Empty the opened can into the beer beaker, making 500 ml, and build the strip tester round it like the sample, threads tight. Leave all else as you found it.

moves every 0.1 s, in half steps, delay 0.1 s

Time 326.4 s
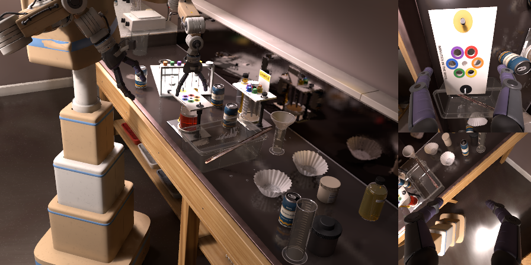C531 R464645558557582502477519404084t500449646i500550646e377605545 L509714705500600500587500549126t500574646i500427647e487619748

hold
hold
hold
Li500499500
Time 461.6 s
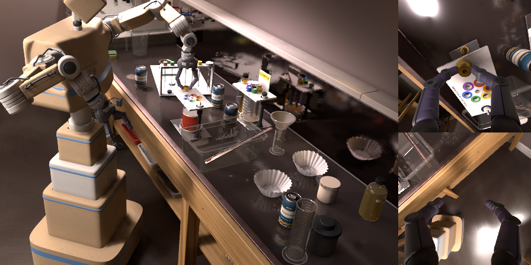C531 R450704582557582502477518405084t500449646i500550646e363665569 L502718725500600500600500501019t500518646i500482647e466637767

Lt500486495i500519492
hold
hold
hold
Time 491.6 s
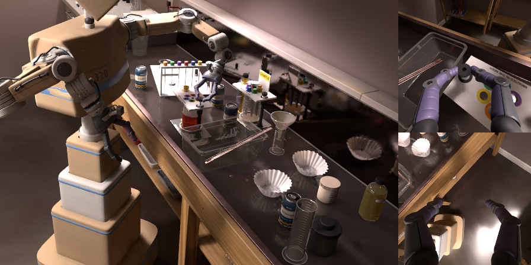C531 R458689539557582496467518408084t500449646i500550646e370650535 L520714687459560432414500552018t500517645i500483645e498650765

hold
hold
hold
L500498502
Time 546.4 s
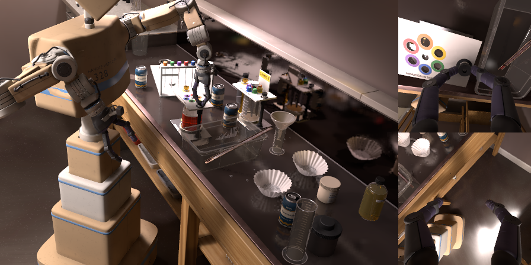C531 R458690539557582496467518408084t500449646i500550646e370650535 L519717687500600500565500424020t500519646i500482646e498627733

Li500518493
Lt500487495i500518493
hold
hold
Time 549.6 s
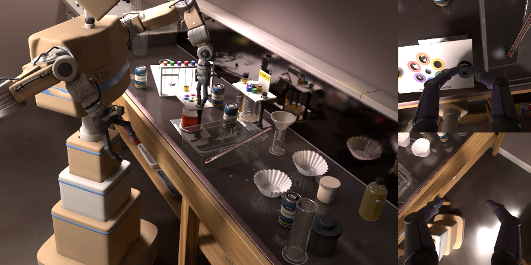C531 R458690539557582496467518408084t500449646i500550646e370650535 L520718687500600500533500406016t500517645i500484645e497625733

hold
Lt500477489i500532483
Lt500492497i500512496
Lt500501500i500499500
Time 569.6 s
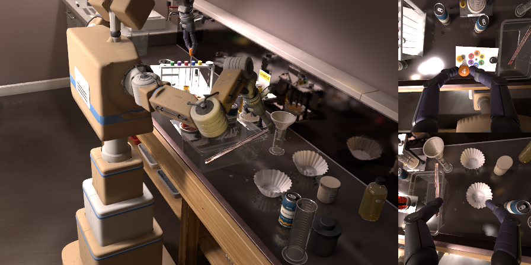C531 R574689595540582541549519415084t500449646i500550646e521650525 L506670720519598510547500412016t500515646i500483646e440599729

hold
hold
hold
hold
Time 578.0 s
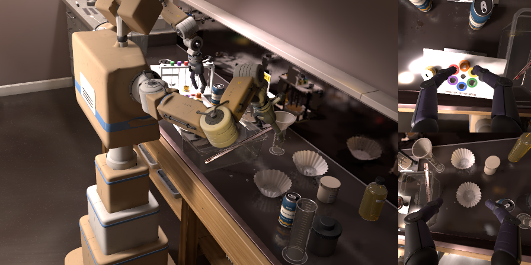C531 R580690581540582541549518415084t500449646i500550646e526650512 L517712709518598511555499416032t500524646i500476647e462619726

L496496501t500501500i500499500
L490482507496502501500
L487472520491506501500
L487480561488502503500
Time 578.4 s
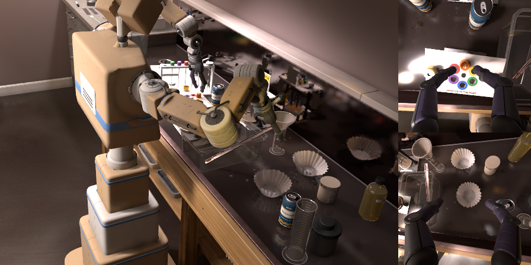C531 R580690581540582541549519415084t500449646i500550646e526650512 L517710710517598509554498416033t500525646i500476647e461619727

L489496600488494503500
L489516615489490502500e471536555
L487528611492488503500e480544549
L488522584497490502500e487538535
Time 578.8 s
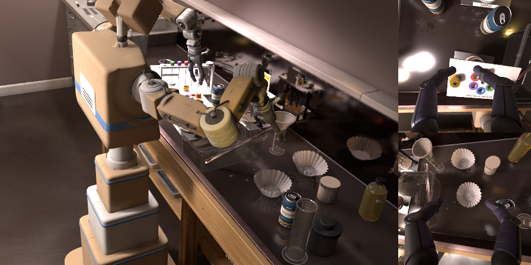C531 R580689581540582541549518415084t500449646i500550646e526650512 L514712733515599500558491419033t500525646i500475647e452624740

L492508553499494498500e493526522
R496498498 L495500525e498516511
L496498508502498499500
hold
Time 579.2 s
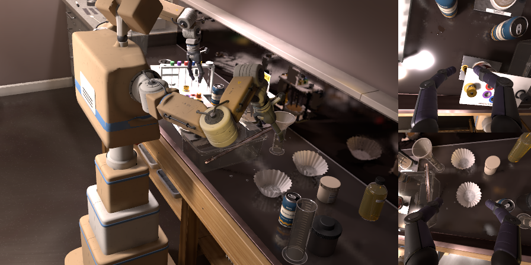C531 R580689581540582541549518415084t500449646i500550646e526650512 L514713740515599500561491421033t500525646i500475647e450627744

L497498499
hold
hold
R496494501 L497494499
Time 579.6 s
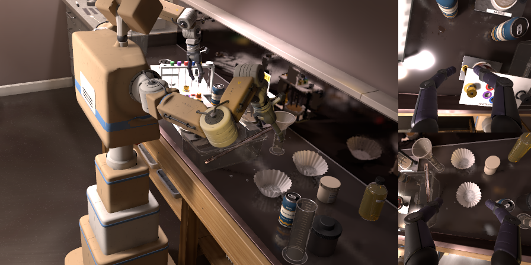C531 R580690581540582541549519415084t500449646i500550646e526650512 L514713740515599501561491421033t500525646i500475647e450627744

R496486501e502490503 L497486499e504496499
R497474502e502476503 L498474501e504488502
R497460502e502464503 L497464502e504478502
R496452501e506458506 L496454501e503470501
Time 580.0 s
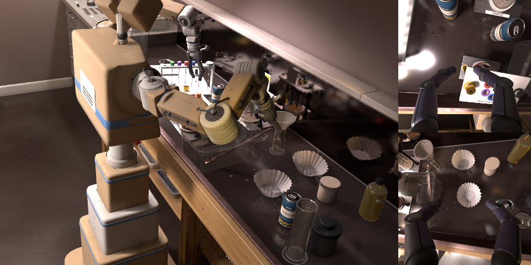C531 R580686581540582541549519415084t500449646i500550646e526648512 L514709740515599501561491421033t500525646i500475647e450626744

R496446501e506456506 L496448501e504466499
R498450501e506458506 L497452499e504466499
R498454501e505458504 L497456499e504466499
R497456499e502458503 L496458501e504466499
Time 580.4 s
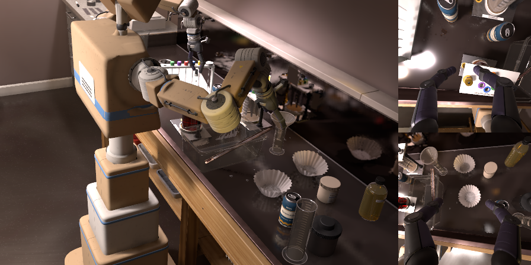C531 R580675581540582541549519415084t500449646i500550646e526636512 L514698740515599501561491421033t500525646i500475647e450617745

R496456501e502458503 L496456501e504466499
R496458501e504460502 L496458501e504466499
R497458502e505460504 L497460502e506464498
R497454502e505458504 L497458502e506464498
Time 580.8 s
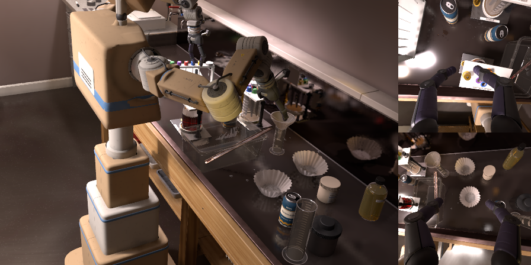C531 R580667581540582541549519415084t500449646i500550646e526630512 L514691740515599501561491421033t500525646i500475647e450611745

R496454501e502456503 L497454499e504464499
R496456501e502458503 L496456501e504466499
R496454501e505458504 L496456501e504466499
R497454502e505458504 L497458499e506466498
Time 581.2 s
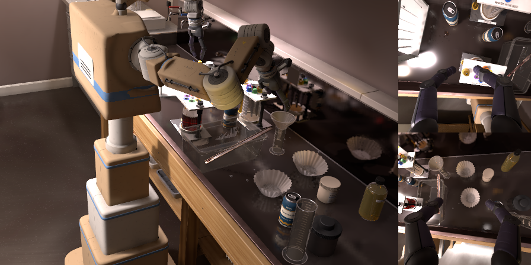C531 R580658581540582541549518415084t500449646i500550646e526621512 L514682740515599501561491421033t500525646i500475647e450603745

R497456502e505458504 L497458499e506464498
R498456501e505458504 L496458501e504466499
R496456501e504460502 L496456501e504468499
R496462501e504464502 L496462501e506472501
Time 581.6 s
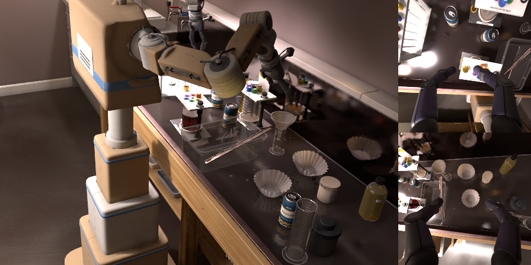C531 R580649581540582541549519415084t500449646i500550646e526612512 L514673740515599501561491421033t500525646i500475647e450595746

R496472501e500468500 L496474501e507478503
R496486501 L496488501e507492500
Le506502498
hold
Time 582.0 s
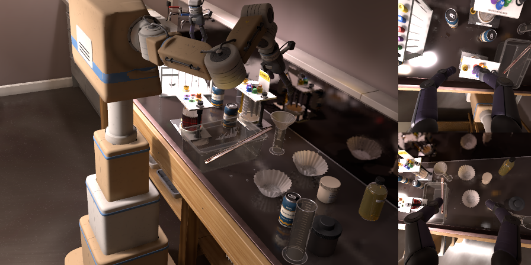C531 R580645581540582540549518415084t500449646i500550646e526605512 L514669740515599501561491421033t500525646i500475647e451591746

hold
hold
L496496501 B499501499
B497507494
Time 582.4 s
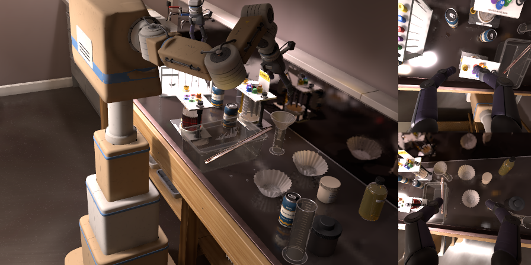C531 R580645581540582541549519415084t500449646i500550646e526606512 L514669740515599501561491421033t500525646i500475647e451591747

B494517488
B491527480
B489535474
B486543468
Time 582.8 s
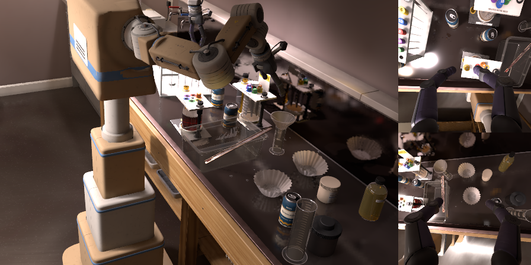C531 R572645580542582539545519413084t500449646i500550646e517606514 L513669742515599500557491419033t500525646i500475647e449591751

B484549464
B482554460
B482555459
B482556459
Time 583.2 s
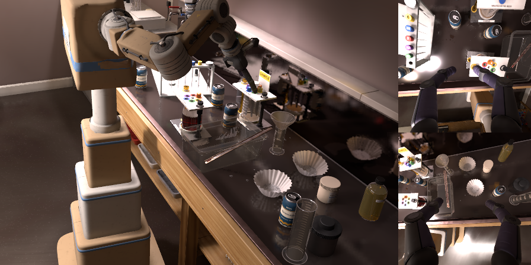C531 R547645583546582533534518408084t500449646i500550646e482606524 L508669751515599498547491412033t500525646i500475647e447591768

B483555460
B484552462
B486545467
B487537472
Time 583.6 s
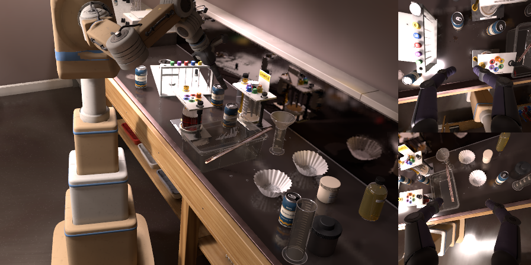C531 R528645587549582528524518405084t500449646i500550646e460606533 L506669758515599496538491408033t500525646i500475647e447591779

B490529478
B493520485
B497510493
hold
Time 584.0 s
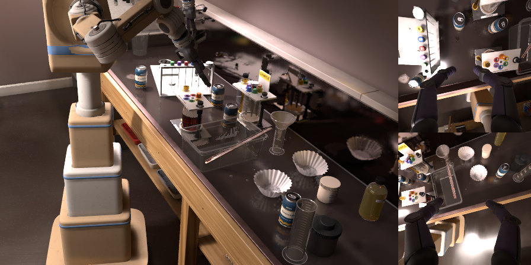C531 R517645590551582525519518403084t500449646i500550646e444606541 L505669762515599495532491406033t500525646i500475647e448591788

hold
hold
hold
hold
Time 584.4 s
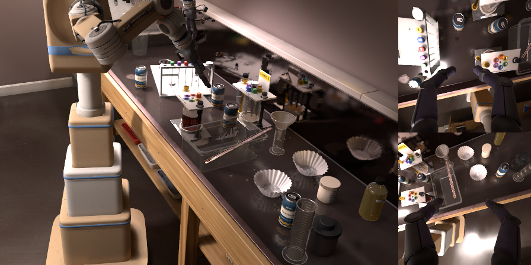C531 R518645589551582526519519404084t500449646i500550646e444606542 L506669761514599496532491406033t500525646i500475647e448591788

hold
hold
hold
hold
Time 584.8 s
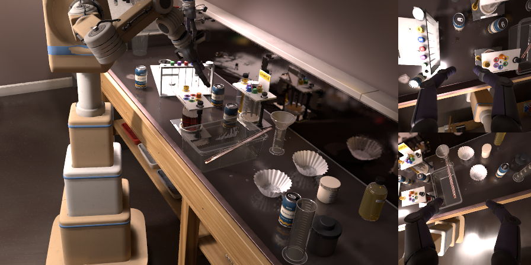C531 R517645590551582526519518403084t500449646i500550646e444606542 L506669762515599496532491406033t500525646i500475647e448591788

hold
L499504514
L505512532498498499500e499498502
L510530556498496499500
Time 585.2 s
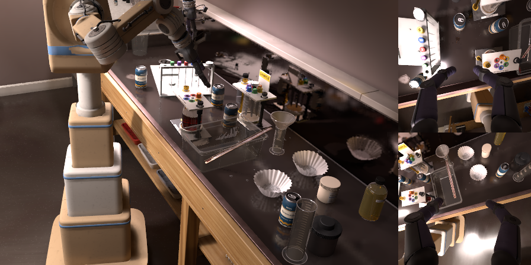C531 R517645590551582526519519404084t500449646i500550646e444606542 L506670763514599496532491406033t500525646i500475647e448591789

L511548577500494497500
L510566589501494498500
L506572591504494498500
L502576592507494498500
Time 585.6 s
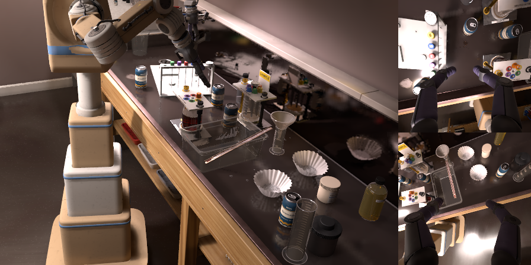C531 R517645590551582526519518403084t500449646i500550646e444606542 L509681779515599496536491407033t500525646i500475647e447596792

L498578590509496495500
L497578589512498494500
L494578586512500494500
L494568566511500496500
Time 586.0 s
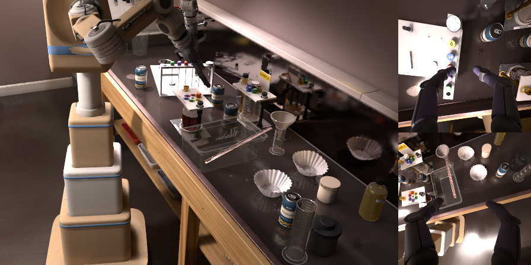C531 R517645590551582526519518403084t500449646i500550646e443606542 L509700800517598504538497408033t500525646i500475647e446608795

L494558546508500496500
L497538520505500496500
L497524508
L497514500
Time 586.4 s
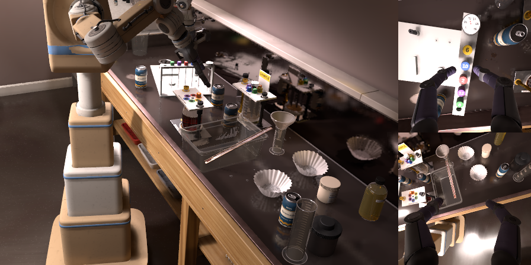C531 R517645590551582525519518403084t500449646i500550646e443606542 L509710807519598508538500408033t500525646i500475647e447614794

L497506498
hold
L497498500
hold
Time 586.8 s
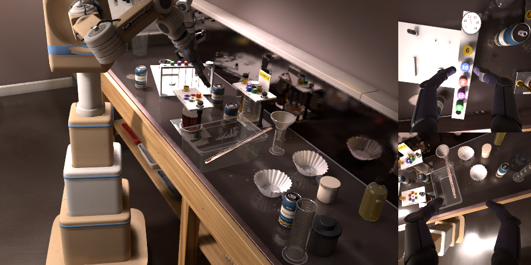C531 R517645590551582526519518403084t500449646i500550646e443606542 L509711807519598508538500408033t500525646i500475647e447616794

hold
hold
hold
L496496499
